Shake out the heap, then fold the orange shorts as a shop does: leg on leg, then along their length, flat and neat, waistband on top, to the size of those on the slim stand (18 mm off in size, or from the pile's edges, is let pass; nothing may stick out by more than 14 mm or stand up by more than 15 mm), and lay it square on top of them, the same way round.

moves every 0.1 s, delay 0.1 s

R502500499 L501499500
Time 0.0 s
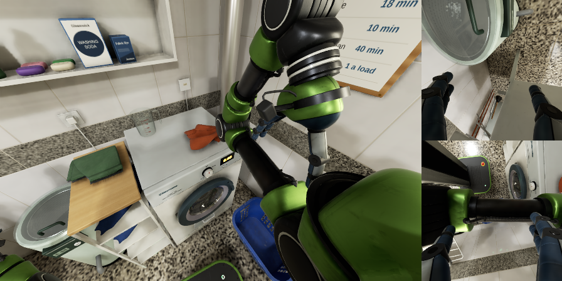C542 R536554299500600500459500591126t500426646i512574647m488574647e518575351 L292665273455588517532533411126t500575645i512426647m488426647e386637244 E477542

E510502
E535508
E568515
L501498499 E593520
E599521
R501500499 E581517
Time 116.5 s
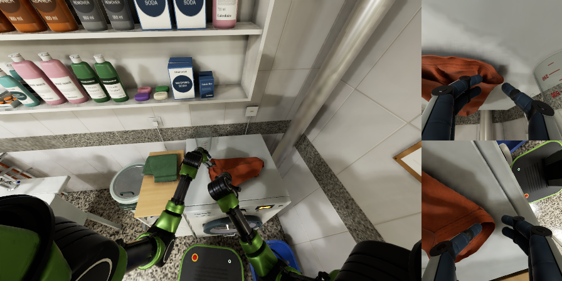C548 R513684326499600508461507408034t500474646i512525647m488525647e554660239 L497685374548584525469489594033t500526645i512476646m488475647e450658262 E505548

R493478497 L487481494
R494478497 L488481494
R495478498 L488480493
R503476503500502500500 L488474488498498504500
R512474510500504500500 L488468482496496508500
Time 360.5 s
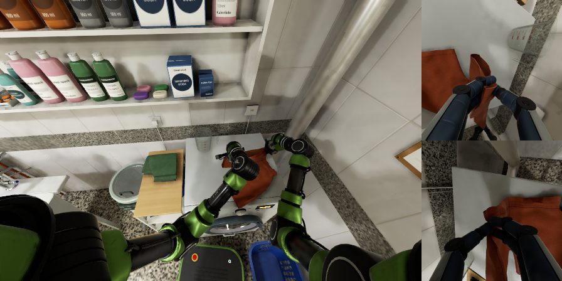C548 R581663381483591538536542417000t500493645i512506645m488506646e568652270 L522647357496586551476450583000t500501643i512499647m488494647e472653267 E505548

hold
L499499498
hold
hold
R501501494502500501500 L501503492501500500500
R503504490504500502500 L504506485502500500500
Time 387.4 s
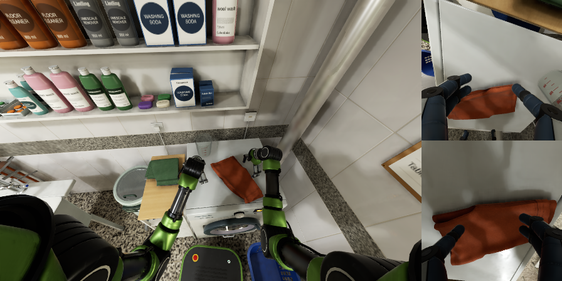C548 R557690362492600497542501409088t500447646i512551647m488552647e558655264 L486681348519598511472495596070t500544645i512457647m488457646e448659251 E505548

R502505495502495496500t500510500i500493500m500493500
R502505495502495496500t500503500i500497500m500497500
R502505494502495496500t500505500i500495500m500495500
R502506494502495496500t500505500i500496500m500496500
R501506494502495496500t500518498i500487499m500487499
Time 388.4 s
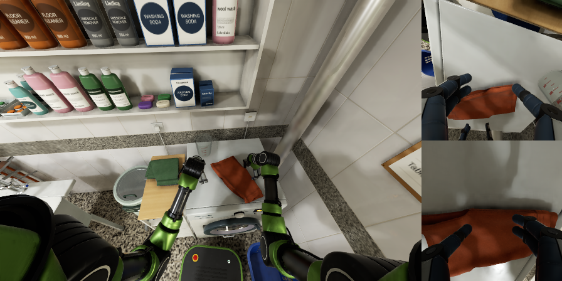C548 R559697360500600500550500414071t500455645i512544647m488544647e558657260 L486681348519598511472495596070t500544645i512457647m488457646e448659251 E505548

hold
hold
hold
hold
R499500499500507500500
R499502499500514500500
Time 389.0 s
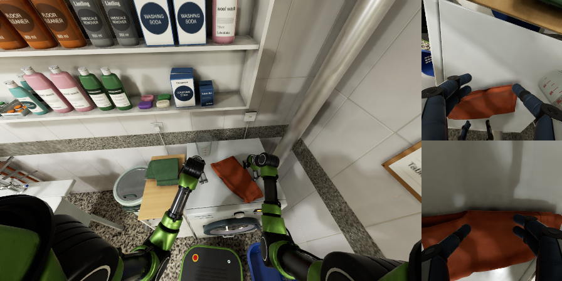C548 R559699360500600500549500413072t500455645i512544647m488544647e558657259 L486681348519598511472495596070t500544645i512457647m488457646e448659251 E505548

R499503499500519500500
R500504499500521499500
R500505499500516499500
R500508499
R500513499
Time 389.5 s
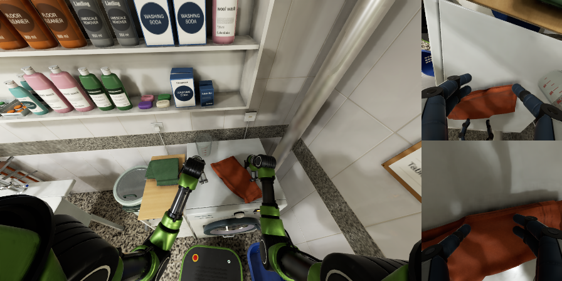C548 R559700360501600500529500404072t500455645i512544647m488544647e557657258 L486681348519598511472495596070t500544645i512457647m488457646e448659251 E505548

R499518499
R500519499
R500518499
R500513499
R500509499
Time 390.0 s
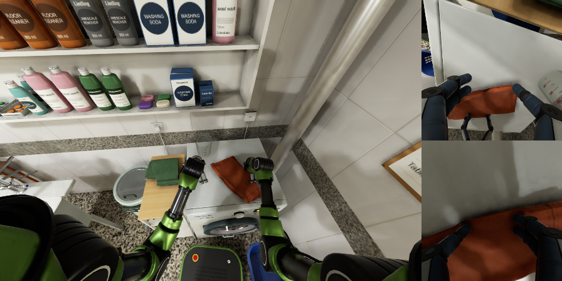C548 R559707360501600500528500404072t500455645i512544647m488544647e557657257 L486681348519598511472495596070t500544645i512457647m488457646e448659251 E505548

hold
R499505498t500499500
hold
hold
R499494498
R500485496
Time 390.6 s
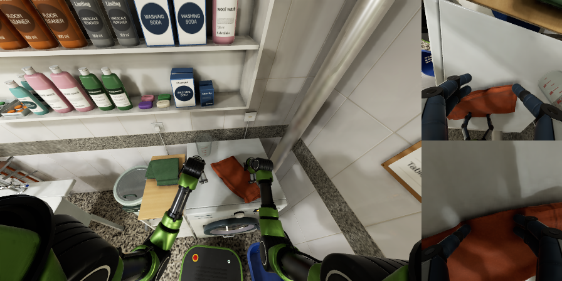C548 R559707361501600500528500404073t500455645i512545646m488545646e557657257 L486682348519598511472495596070t500544645i512457647m488457646e448659252 E505548

R505481489
R510482482
R511494481
R507507486
R503515494
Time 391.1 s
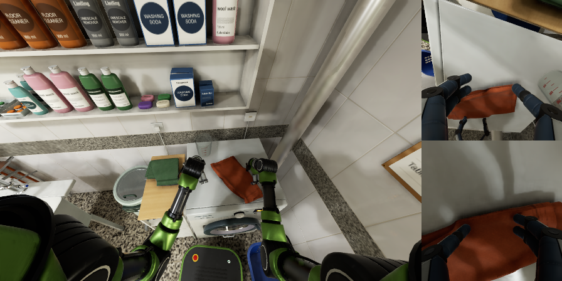C548 R561703355501600500528500404073t500454645i512545647m488544647e557658253 L486681348519598511472495596070t500544645i512457647m488457646e448659251 E505548

R501517498
R500513499
hold
R500495498
R500486497
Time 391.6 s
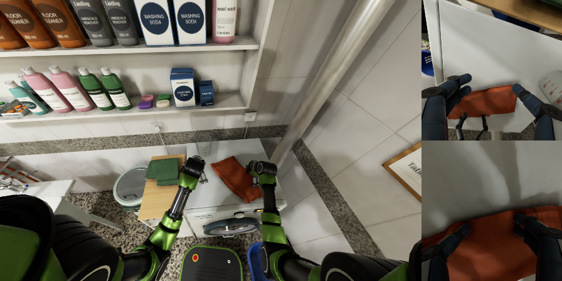C548 R562707355501600500528500404073t500454645i512545647m488545647e557658252 L486681348519598511472495596070t500544645i512457647m488457646e448659251 E505548

R505481489
R509483482
R509495481
R506508487
R503515493
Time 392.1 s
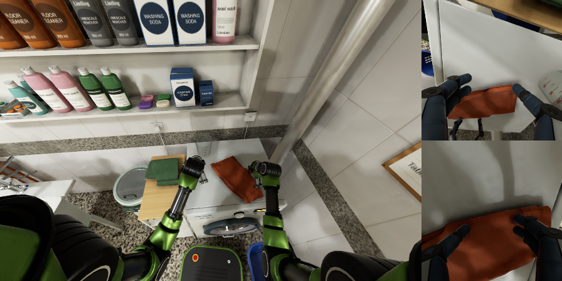C548 R564703351501600500528500404073t500454645i512545647m488544647e557659249 L486681348519598511472495596070t500544645i512457647m488457646e448659251 E505548

R500516497
R500513499
hold
R500495499
R500486497
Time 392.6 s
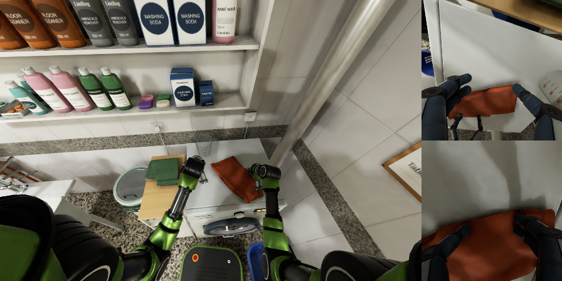C548 R565707350501600500528500404073t500454645i512545647m488545647e557659248 L486681348519598511472495596070t500544645i512457647m488457646e448659252 E505548

R504481489
R508483482
R509495481
R506508486
R503515493
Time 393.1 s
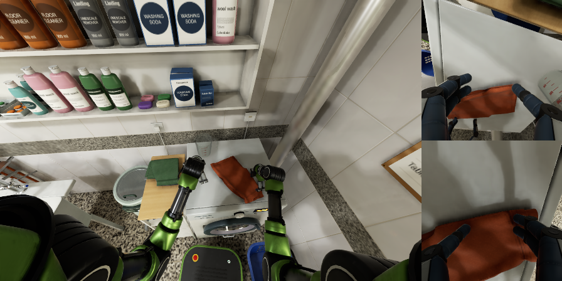C548 R567703345501600500528500404074t500454645i512545647m488544647e556659244 L486681348519598511472495596070t500544645i512457647m488457646e448659251 E505548

R500516497
R500513499
hold
R500496499
R500486497
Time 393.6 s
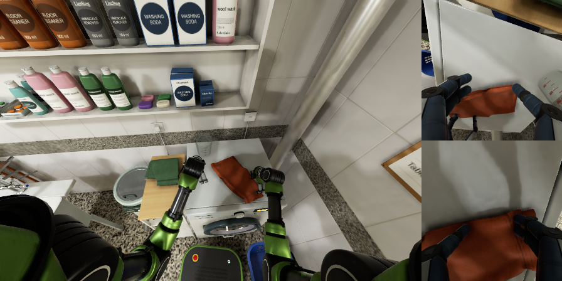C548 R567707345501600500528500404074t500454645i512545646m488545646e556659244 L486681348519598511472495596070t500544645i512457647m488457646e448659252 E505548

R504482489
R507483481
R507496481
R505508487
R502515494
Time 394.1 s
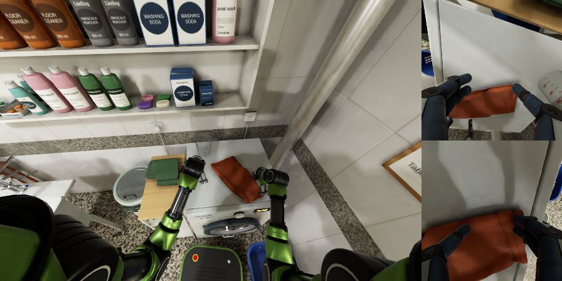C548 R569703340501600500528500404074t500454645i512545647m488544647e556660239 L486681348519598511472495596070t500544645i512457647m488457646e448659251 E505548

R500516498
R500512499
hold
R500495499
R498484501500499501500
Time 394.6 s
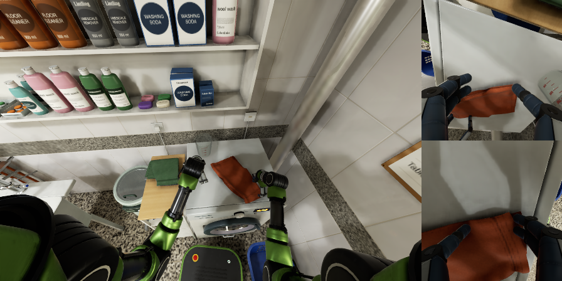C548 R569707340501600500528500404073t500454645i512545647m488545646e555660239 L486681348519598511472495596070t500544645i512457647m488457646e448659251 E505548

R488473516499495503500
R476466533498491506500
R465468548498489508500
R459475556497491509500
R458484558497494507500
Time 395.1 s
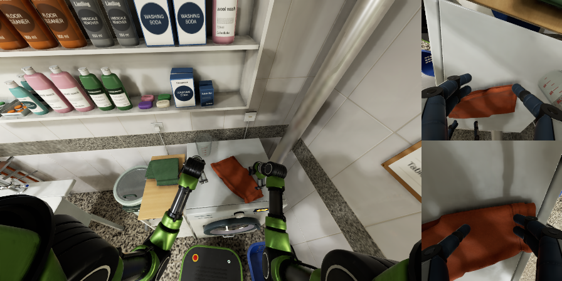C548 R560697351494600498537500407074t500454645i512545647m488544647e557658253 L486681348519598511472495596070t500544645i512457647m488457646e448659252 E505548

R461490556498497505500
R472495540
R483497523
hold
R498499502501500501500
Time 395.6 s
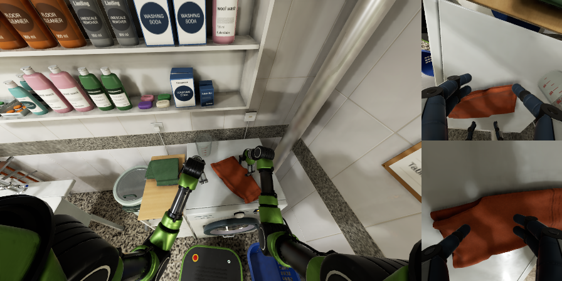C548 R550695366490599495539499408074t500454645i512545647m488544647e557654267 L486681347519598511472495596070t500544645i512457647m488457646e448659251 E505548

hold
hold
hold
R497499504501499499500 L510504505499495501500t500502500i500498500m500498500
R495499508501497498500 L520508510498490502500
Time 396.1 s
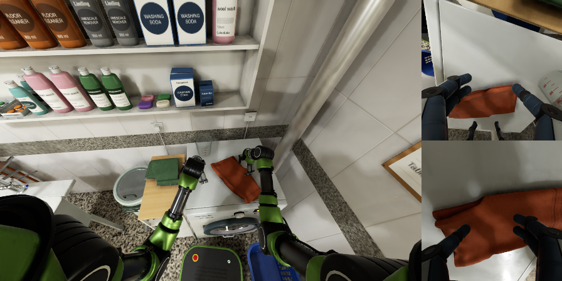C548 R550695366489599496539500408074t500454645i512545647m488544647e557654268 L486681348519598511472495596070t500544645i512457647m488457646e448659251 E505548

R493499512501496497500 L530512515497486503500
R493499514502495496500 L534513518496485503500
R492500514502495496500 L535514519496484503500
R491499514502495496500 L535514518496484503500
R491499514502495496500 L535514518496483503500
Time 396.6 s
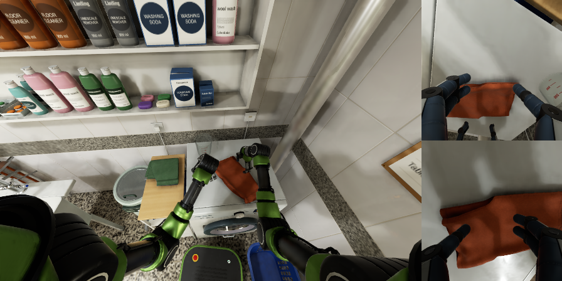C548 R547695372494600497545500411074t500454645i512545647m488544647e556653272 L498687354513599508453498588073t500546645i512456647m488455646e456657263 E505548

R491499513502495497500 L533513518496484503500
R491501515 L525513519496486504500
R491503516 L515513520497490504500
R491505517 L507514521497492504500
R491506517 L503514522498493503500
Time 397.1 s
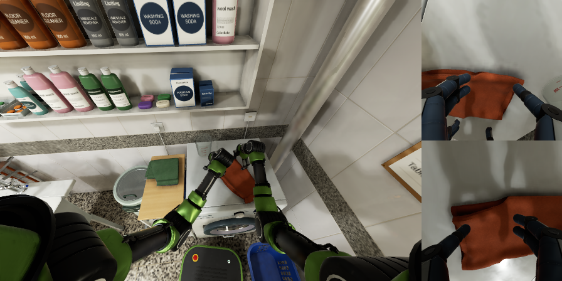C548 R544696378497600498549500413074t500454645i512545647m488544647e554650277 L507693362507600505439500579073t500546645i512456647m488455646e466652275 E505548

R491506516 L501514522498493503500
R491505516 L500513521498494503500
R493504511 L500509515
L500505508
hold
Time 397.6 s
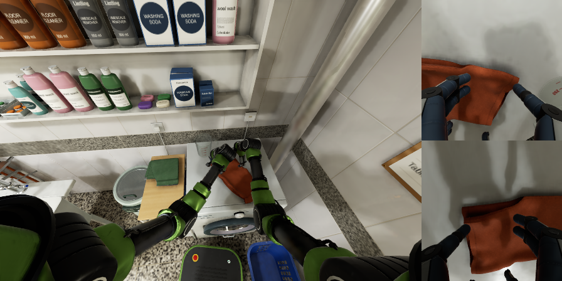C548 R541698383497600498549500413074t500454645i512545647m488544647e554648282 L508698369503600502433500575073t500546645i512456647m488455646e470648282 E505548

L499500500500499500500
L499499499
hold
R500500499 L499501499
R500506500 L499506499
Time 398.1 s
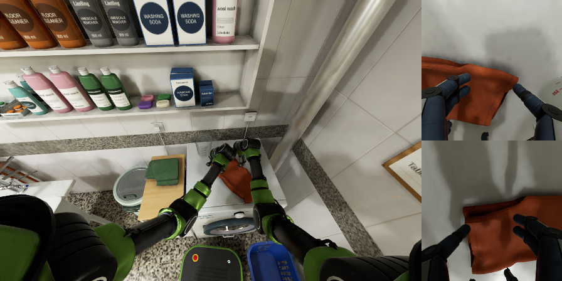C548 R541698384497600499549500413074t500454645i512545647m488544647e554648282 L508698370503600502433500574073t500546645i512456647m488455646e470648283 E505548

R500512499 L498513498
R500518499 L498519498
R499521499 L498522498
R499521499 L499521499
R499518499 L499518499
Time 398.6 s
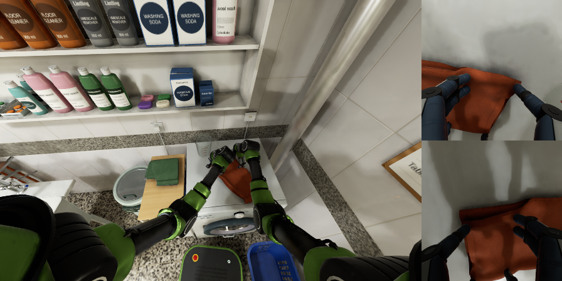C548 R541704384497600498549500413074t500454645i512545647m488544647e554648282 L507704369503600502433500574073t500546645i512456647m488455646e470648283 E505548

R499513499 L499513499
L500506499
R500494498 L500494499
R501485499 L502483500
R508481504 L515480506
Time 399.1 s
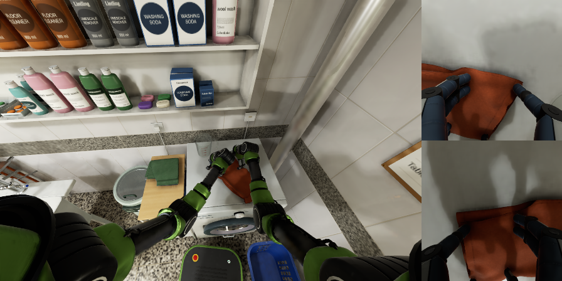C548 R541706384497600499549500413074t500454645i512545647m488544647e554648283 L507706370503600502433500574073t500546645i512456647m488455646e470648283 E505548

R514483508 L527482512
R514495508 L527495511
R509508505 L518507507
R504515502 L508515502
R501515499500500499500 L501516500
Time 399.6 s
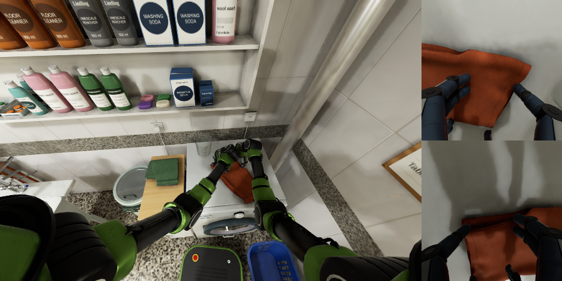C548 R545705386496600498549500413074t500454645i512545647m488544647e554646285 L514704373502600502433500574073t500546645i512456647m488455646e475643287 E505548

R499511499 L499512499
hold
R499495499 L499494499
R500484496 L498484496
R501480483 L491480480
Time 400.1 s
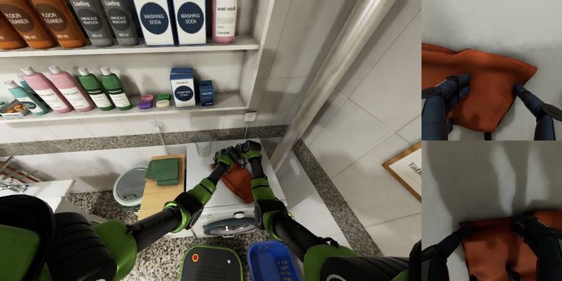C548 R545706386497600498549500413074t500454645i512545647m488544647e555646285 L515706373503600502433500574073t500546645i512456647m488455646e475643288 E505548

R501482470 L484482463
R501495469 L483495462
R500507478 L488507473
R500515490 L494515488
R500517498 L498517497
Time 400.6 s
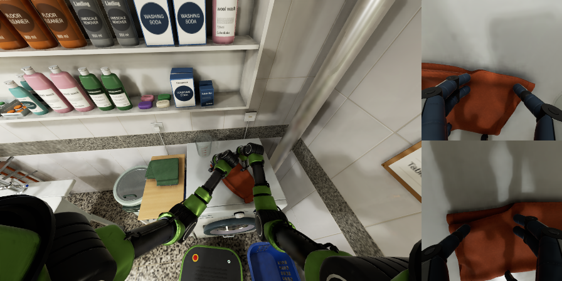C548 R546704379497600499549500413074t500454645i512545647m488544647e555651278 L511704363503600503433500574073t500546645i512456647m488455646e470650279 E505548

R500514500 L500514500
hold
R499494498 L500494498
R500485496i500499500 L501483496
R507481487i500499500 L507479487
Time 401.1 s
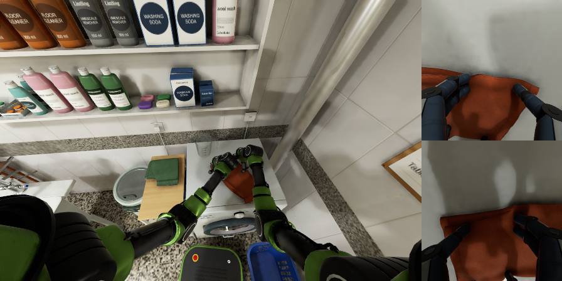C548 R546706378498600498549500413074t500454645i512545646m488544647e555651277 L511706363503600502433500574073t500546645i512456647m488455646e470650278 E505548

R515483479 L513483479
R515495479 L512496478
R510507485 L508508485
R504515493 L503515492
R501517497 L501516498
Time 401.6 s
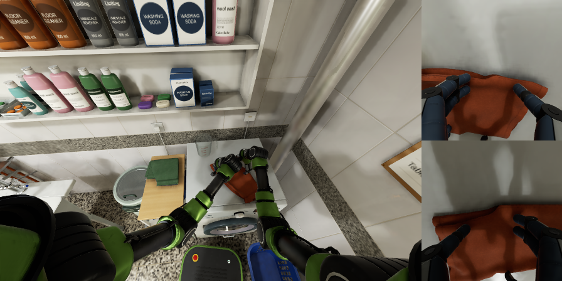C548 R550704373497600499549500413074t500454645i512545646m488544647e556653272 L514704357503600503433500574073t500546645i512456647m488455646e470651276 E505548

R499513499 L500513499
L500507500
R499494499 L500494499
R499484498 L500482499500501500500
R498473494500503501500 L505474499501506500500
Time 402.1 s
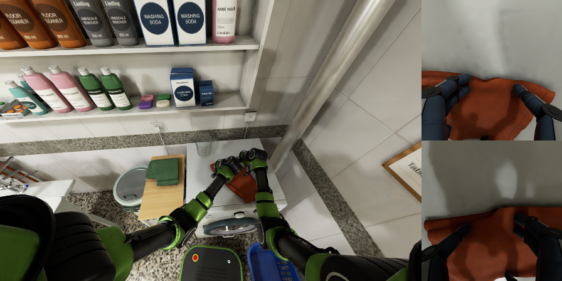C548 R550706373498600498549500413074t500454645i512545646m488545647e556653272 L515707357503600502433500574073t500546645i512456647m488455646e470651276 E505548

R496466490500506501500 L511470500501512499500
R495468487500509501500 L515473499501517499500
R494474488500509501500 L516477498501520499500
R495484491499507501500 L514483499501521499500
L512487499500520499500
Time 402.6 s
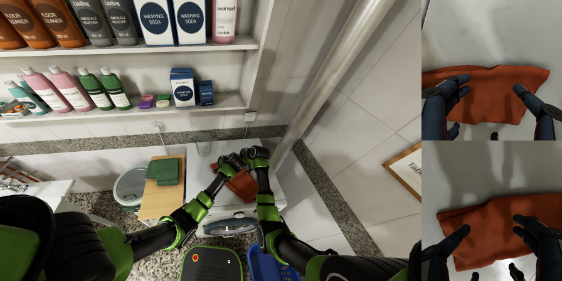C548 R548695369496600499541500409073t500454645i512544646m488544647e556654268 L520696357504600503449500586073t500546645i512456647m488455646e470651275 E505548

L507492500500514499500
hold
hold
hold
hold
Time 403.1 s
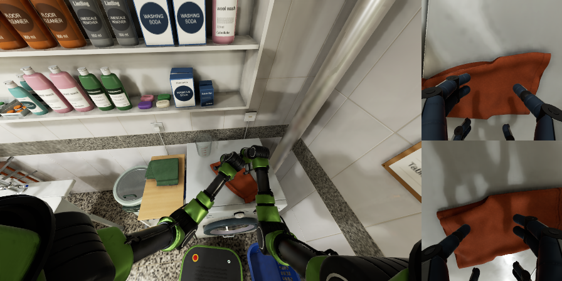C548 R548695368496600498539500408073t500454645i512544646m488544647e555654268 L522694357505600502460500592073t500546645i512456647m488455646e470651274 E505548

E502500
E517502
E545505
E580510
E613514
E635517
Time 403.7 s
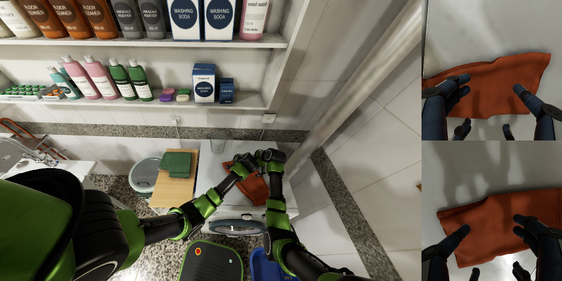C550 R582694352495600499515500401073t500454645i512544646m488544647e563654253 L553694347506600501485500599073t500546645i512456647m488455646e483651281 E520550

E644517
E637517
E617514
E583510
hold
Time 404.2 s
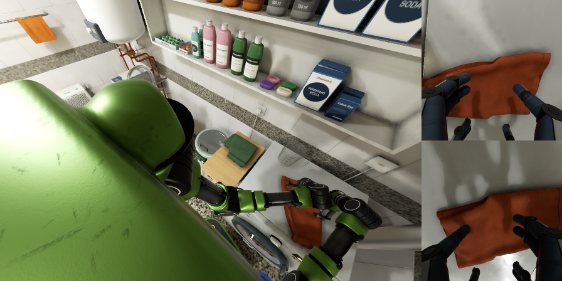C554 R640693276496600502451500413073t500454645i512544646m488544647e564652209 L614692290505600497549500587073t500546645i512456647m488455646e517649281 E558554

hold
hold
hold
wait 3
E495500
E477500
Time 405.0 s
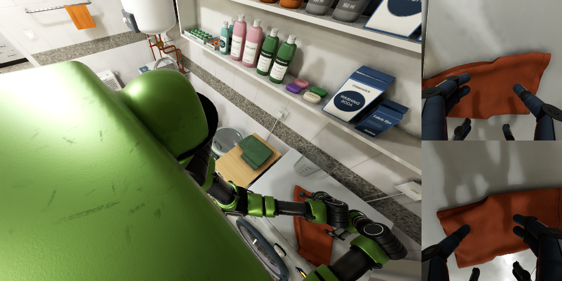C555 R642692266496600503444500417073t500454645i512544646m488544647e562652205 L618692282505600497555500583073t500546645i512456647m488455646e521649280 E562555

E447500
E413499
E381498
E358498
E343498
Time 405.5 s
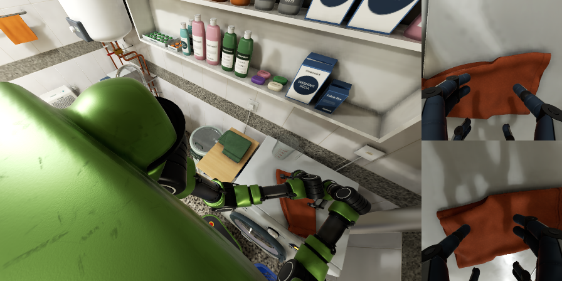C554 R621692315495600501478500403073t500454645i512544646m488544647e568652229 L593692321505600499522500598073t500546645i512456647m488455646e502649285 E541555

E340498
E348498
E367498
E395499
E430499
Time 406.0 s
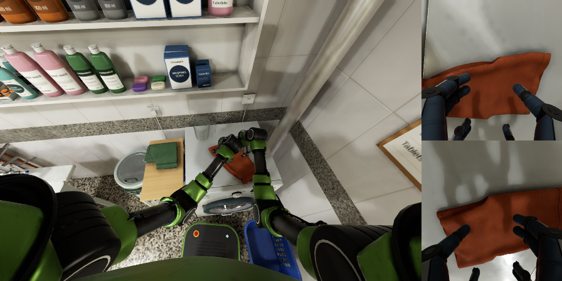C554 R536693374496600497547500412073t500454645i512544646m488544647e552652274 L510692360505600502452500588073t500546645i512456647m488455646e466649273 E500554

hold
hold
hold
hold
hold
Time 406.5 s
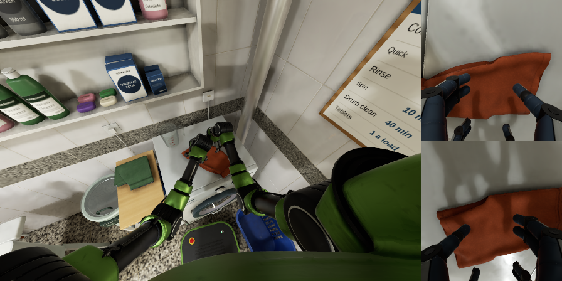C554 R500693378496600496567500426073t500454645i512544646m488544647e540652286 L479692359504600504432500574073t500546645i512456647m488455646e457649264 E486554

hold
L500500499
R500504498499499501500 L502505499
R501510497498498501500 L504511499500500499500
R501515496498497501500 L505516499501500498500
R501517495497497501500 L506518500
R501518495497497501500 L506518500501500497500
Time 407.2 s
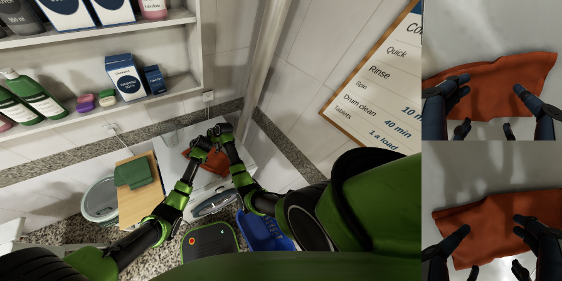C554 R500696377496600494569499428073t500454645i512544646m488544647e540652286 L480696359506600504432501574073t500546645i512456647m488455646e457649263 E486554

R501517495497497501500 L506517499
R501513497498498501500 L504512499
hold
hold
hold
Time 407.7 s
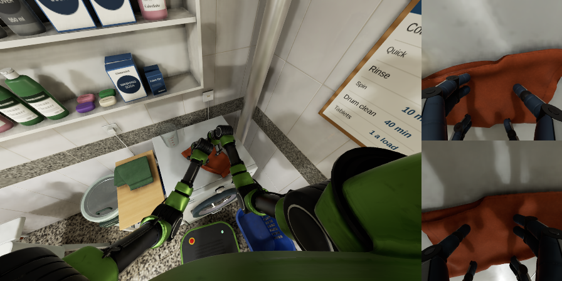C554 R500701376495599491571498429073t500454645i512544646m488544647e540652286 L482701359508600504432502574073t500546645i512456647m488455646e457649263 E486554

hold
R500502498 L500503499
R500505498 L501505500
R500508498 L502508500
R500508498 L502508500
R500507499 L501507500
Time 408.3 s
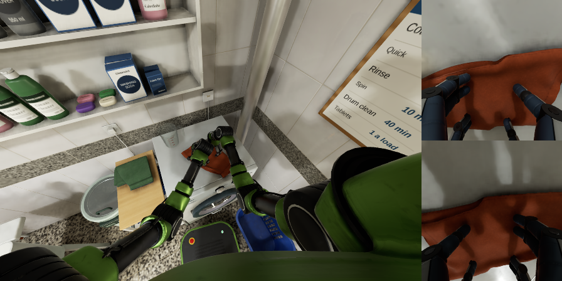C554 R501703376495599491571498429073t500454645i512544646m488544647e541652286 L482703359507600504432502574073t500546645i512456647m488455646e457649264 E486554

R500505499 L501506500
R500504499 L500505499
R500503499 L500504499
R500503498
hold
